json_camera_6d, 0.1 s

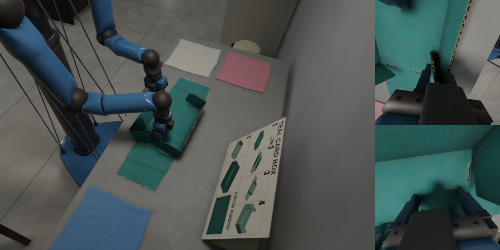R -107 44 1107, -6 60 80, -34 74 -58, 93. L -133 -130 1201, 9 64 76, -92 -25 31, 32. Base. Camera 934, 6 -60 -80
{"right": {"position": [-0.107, 0.044, 1.107], "rotation": [0.940, 0.301, -0.158, -0.335, 0.743, -0.579], "gripper": 0.093}, "left": {"position": [-0.133, -0.130, 1.201], "rotation": [-0.388, 0.728, -0.565, -0.918, -0.248, 0.310], "gripper": 0.032}, "base": [0.000, 0.000, 0.000]}

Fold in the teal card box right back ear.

{"right": {"position": [-0.109, 0.054, 1.119], "rotation": [0.941, 0.303, -0.153, -0.334, 0.743, -0.579], "gripper": 0.094}, "left": {"position": [-0.135, -0.130, 1.203], "rotation": [-0.388, 0.728, -0.565, -0.918, -0.248, 0.310], "gripper": 0.072}, "base": [0.000, 0.000, 0.000]}
